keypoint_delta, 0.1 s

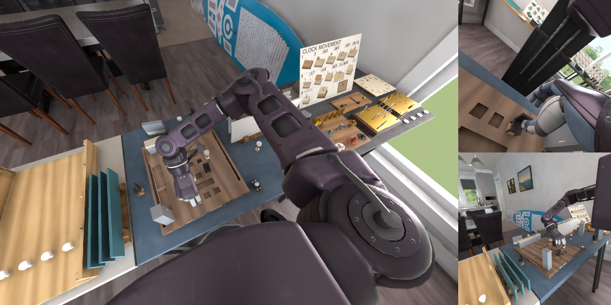R -114 522 155, 3 100 -4, 34 -5 -94, 34, tips 13 16 104, 20 63 105, 5 63 105, -8 34 52, -19 34 47. Base. Head -25 58. Camera 629, 0 85 53, 100 0 0

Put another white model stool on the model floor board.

R529490529507501507491501494t500499500i500501500m500501500r500500502l501500500 B500500500 E501500
